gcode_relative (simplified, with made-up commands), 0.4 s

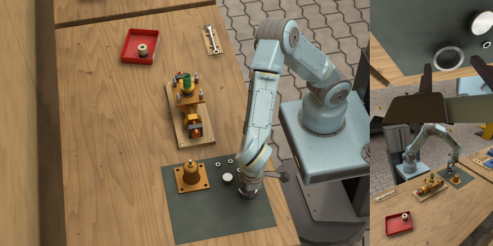R 406 328 48, 0 0 -100, 0 -100 0, 70. Base. Camera 693 1210 1480, -8 -64 -77, -98 18 -5

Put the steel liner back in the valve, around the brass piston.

G91 G1 X-0.7 Y-3.5 Z-14.0
